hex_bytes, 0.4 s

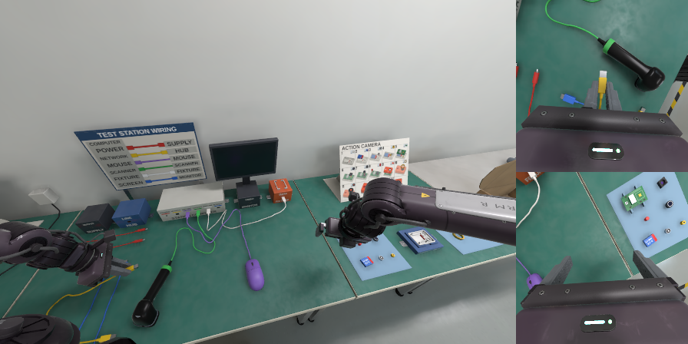R 263 531 309, 8 94 33, 98 0 -22, 110. L -432 603 235, 31 94 16, 48 -1 -88, 13. Base. Camera 710, 0 63 78, 100 0 0

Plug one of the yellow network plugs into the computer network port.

800800800800800800000A585A691B9BC826371FFF800800800
